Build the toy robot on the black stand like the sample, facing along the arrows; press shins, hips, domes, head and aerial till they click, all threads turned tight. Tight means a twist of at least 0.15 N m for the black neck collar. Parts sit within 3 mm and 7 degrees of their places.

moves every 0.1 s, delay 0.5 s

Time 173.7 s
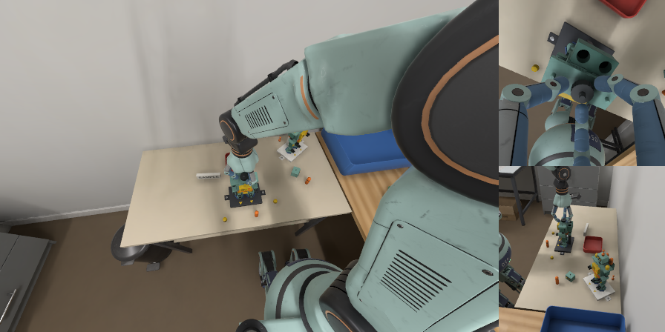C558 R494629321500600500595500532036t500474646i523513646m477513646e537510270

R500500500500448500500
R500500500500448500500
R500500500500447500500
R500500500500447499500
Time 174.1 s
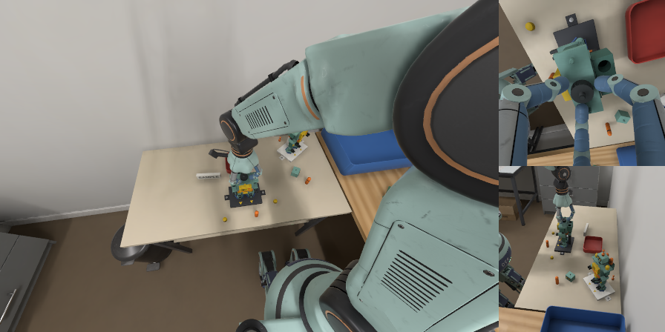C558 R494629321500600500534500594036t500474646i523513646m477513646e538510270

R500500500500448499500
R500500500500448500500
R500500500500447500500
R500500500500448500500
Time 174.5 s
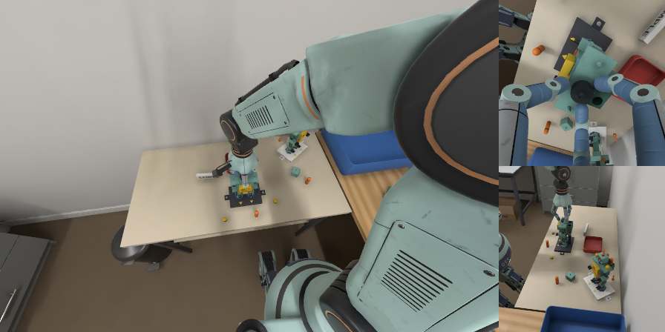C558 R494629321500600500456500590036t500474646i523513646m477513646e538510270

R500501500500447500500
R500501500500447500500
R500500500500448500500
R500499500500447500500
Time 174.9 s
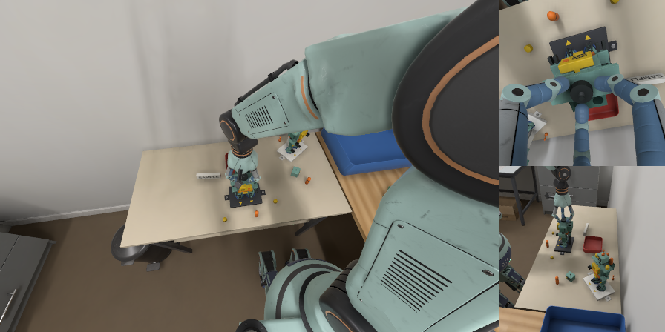C558 R494629321500600500405500532036t500474646i523513646m477513646e538510270

R500500500501448500500
R500500500501448500500
R500500500500447499500
R500500500500447499500
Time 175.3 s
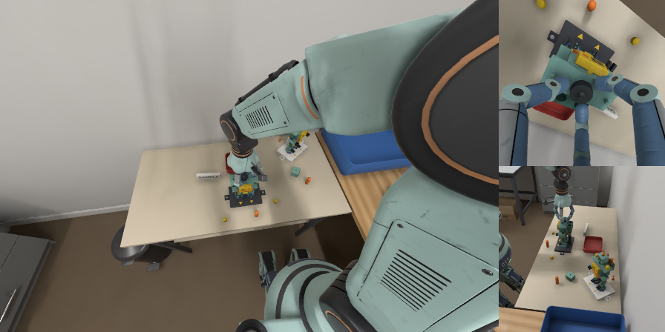C558 R494630321500600500411500454036t500474646i523513646m477513646e538510271

R500500500500448500500
R500500500500453500500
R500500500500461500500
R500500500500477500500
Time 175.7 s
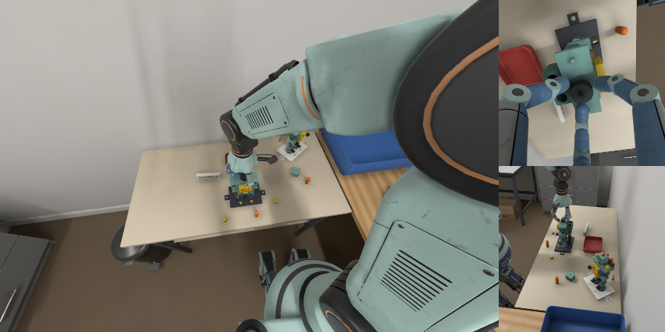C558 R494630321500600500461500408036t500474646i523513646m477513646e537510271

R500500500500492500500
hold
hold
Rt500510500i491495500m509495500
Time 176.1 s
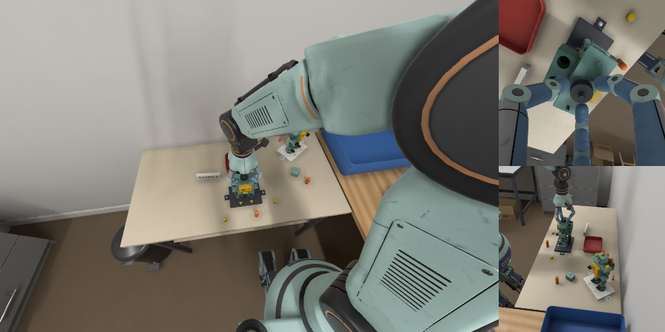C558 R494630321500600500533500406036t500474646i523513646m477513646e537510271

Rt500503499i496498498m505497498
Rt500503500i497499500m503498500
Rm504498500
Rt500505499i494497498m506496498
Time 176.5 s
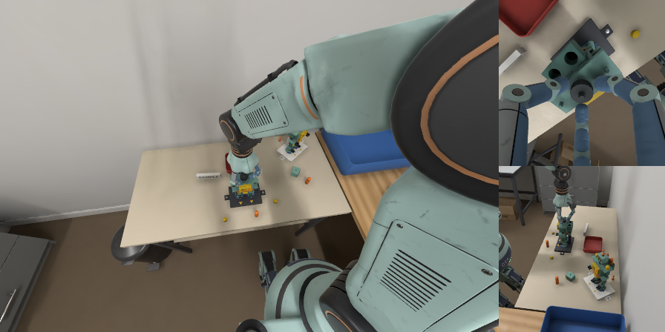C558 R494630321500600500546500411036t500474646i523513646m477513646e537510271

Rt500511495i486492493m514492493
hold
Ri488493494
R500500500500508500500t500509496
R500501500500524500500
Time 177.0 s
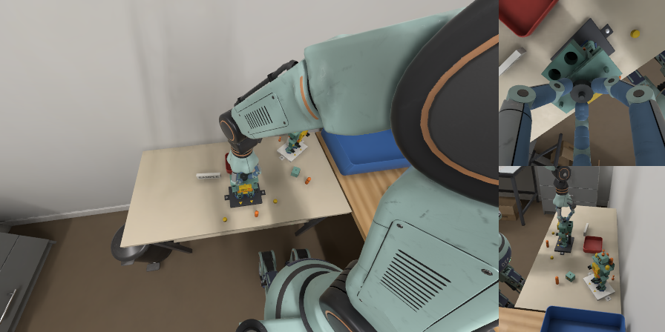C558 R494630321500600500545500411024t500480646i517510646m484509646e537510271

R500501500500539500500
R500501500500547500500t500510496i487493494m512491493
R500501500500551500500t500511495i485492492m514490491
R500501500500553500500t500513494i483490491m516489490
R500501500500553500500t500514494m517489490
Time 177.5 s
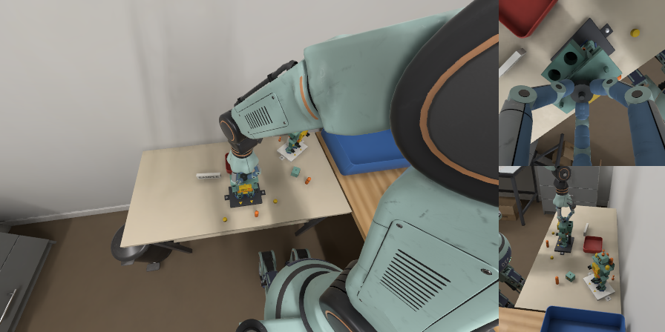C558 R494630321500600500530500405022t500481645i517510645m485510646e537510271

R501501500500553500500
R501501500500553500500
R500501500500552500500
R500501500500552500500
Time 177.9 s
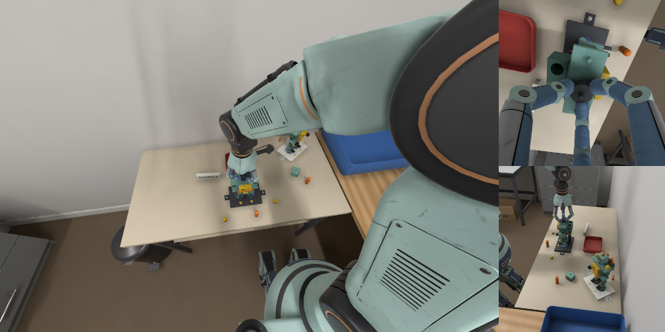C558 R494630321500600500466500406021t500481645i516510645m485509645e537510271

R501501500500553501500
R501501500500553501500
R500501500500553500500
R500501500499553500500
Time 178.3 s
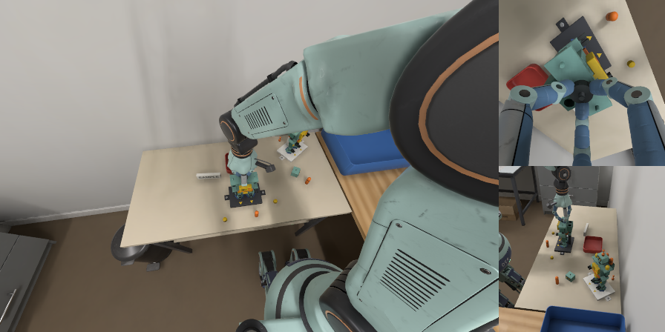C558 R494630322500600500405501468021t500481645i516510645m485509645e537510271

R500501499500552500500
R500501499500553500500
R500501499500553501500
R500501500500553501500
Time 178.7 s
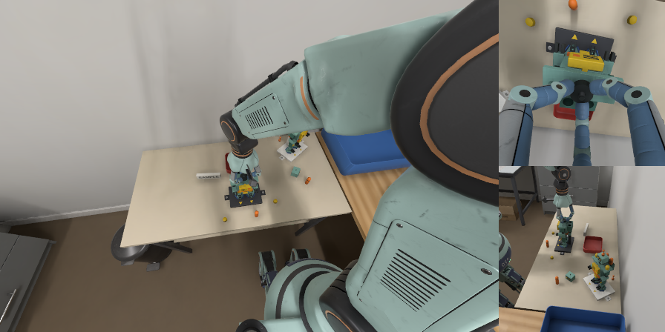C558 R494630322500600501407500537021t500482645i516510645m485509645e537510271

R500501500500552500500
R500501499500552500500
R500501499500554500500
R500501500500553500500
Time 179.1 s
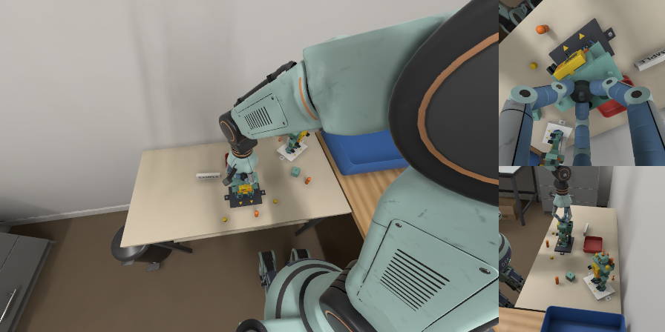C558 R494630322500600500471500596021t500482645i516510645m485509645e537510271

R499501500500553500500i483489490m516488490
R499501500500552500500
R500501500500553500500
R500501500500553500500
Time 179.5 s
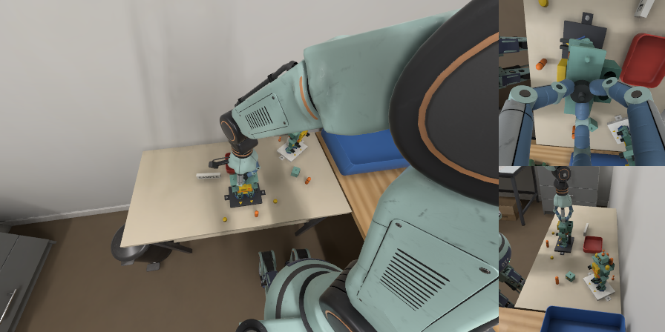C558 R494630321500600500539500592021t500482645i516510645m485510645e537510271

R499501500500553500500
R499501500500550500500
R500501500500544500500
R500501500500532500500
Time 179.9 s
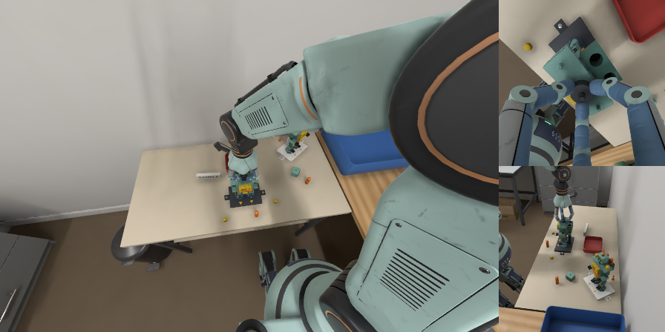C558 R494630321500600500593500537021t500482645i516510645m485509645e537510271

R500501500500515500500
R500501500500504500500
hold
hold
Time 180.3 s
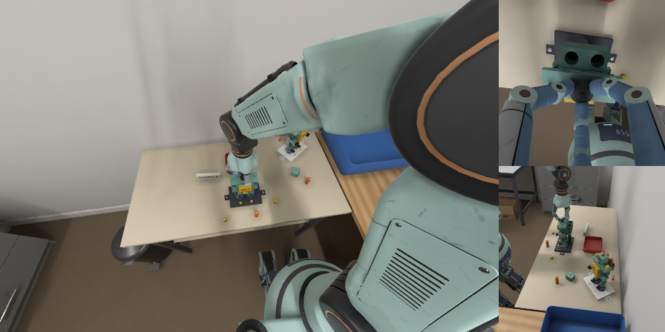C558 R494630321500600500589500455021t500481646i516510645m485509645e537510271

Rt500507497i491494496m508494496
Rt500499500i499500500m501500500
Rt500498500i502501500m498501500
Rt500496500i503502500m497502500
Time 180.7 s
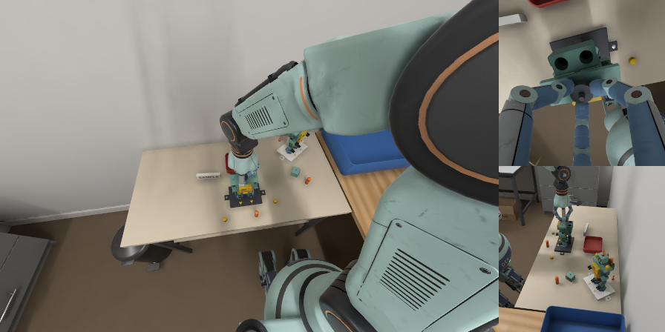C558 R494630321500600500582500443022t500481646i516510645m484510646e537510271

Ri503502500m497502500
Ri502501500m498501500
Rt500498500i502501500m497501500
Ri502501501
R500500500500491500500t500498501i502501501m498501501
R500499500500475500500m498501501
R500499500500461500500
